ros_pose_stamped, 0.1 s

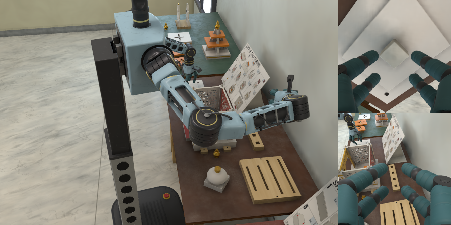R 502 -312 463, 31 84 -44, 94 -34 0, 18, tips 19 -17 131, 19 17 131, -19 17 131, -19 -17 131. L 398 474 61, 0 0 -100, -82 -58 0, 42, tips 19 29 131, 19 -29 131, -19 -29 131, -19 29 131. Base. Camera -150 -1196 1198, 19 76 -62, 96 -26 -3
right_pose: {position: {x: 0.5025, y: -0.3119, z: 0.4631}, orientation: {x: -0.695, y: -0.485, z: -0.435, w: 0.304}}
right_gripper: {position: 0.0176}
right_thumb: {thumb_x: 0.0190, thumb_y: -0.0168, thumb_z: 0.1309}
right_index: {index_x: 0.0186, index_y: 0.0169, index_z: 0.1314}
right_middle: {middle_x: -0.0186, middle_y: 0.0170, middle_z: 0.1314}
right_ring: {ring_x: -0.0186, ring_y: -0.0168, ring_z: 0.1307}
left_pose: {position: {x: 0.3985, y: 0.4744, z: 0.0610}, orientation: {x: 0.888, y: -0.460, z: 0.001, w: 0.001}}
left_gripper: {position: 0.0422}
left_thumb: {thumb_x: 0.0188, thumb_y: 0.0291, thumb_z: 0.1309}
left_index: {index_x: 0.0186, index_y: -0.0293, index_z: 0.1314}
left_middle: {middle_x: -0.0186, middle_y: -0.0291, middle_z: 0.1313}
left_ring: {ring_x: -0.0186, ring_y: 0.0292, ring_z: 0.1311}
base: {forward: 0.0000, left: 0.0000, turn_left: 0.000}

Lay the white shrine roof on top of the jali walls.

right_pose: {position: {x: 0.5028, y: -0.3118, z: 0.4629}, orientation: {x: -0.695, y: -0.485, z: -0.435, w: 0.304}}
right_gripper: {position: 0.0174}
right_thumb: {thumb_x: 0.0190, thumb_y: -0.0170, thumb_z: 0.1310}
right_middle: {middle_x: -0.0186, middle_y: 0.0169, middle_z: 0.1315}
right_ring: {ring_x: -0.0186, ring_y: -0.0169, ring_z: 0.1307}
left_pose: {position: {x: 0.3986, y: 0.4760, z: 0.0321}, orientation: {x: 0.888, y: -0.460, z: 0.001, w: 0.000}}
left_thumb: {thumb_x: 0.0188, thumb_y: 0.0286, thumb_z: 0.1310}
left_index: {index_x: 0.0186, index_y: -0.0295, index_z: 0.1314}
left_middle: {middle_x: -0.0186, middle_y: -0.0289, middle_z: 0.1314}
left_ring: {ring_x: -0.0186, ring_y: 0.0294, ring_z: 0.1311}
